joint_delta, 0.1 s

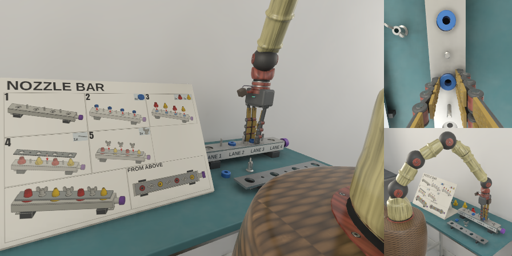R joints 24 33 18 92 0 37 60, 582 -250 80, 0 0 -100, 100 10 0, 26. Torso joints 278. Base. Camera 0 247 289, 89 -37 -25, -37 -93 6

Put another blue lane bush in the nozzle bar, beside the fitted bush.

R500495502505500495500491 B500500500
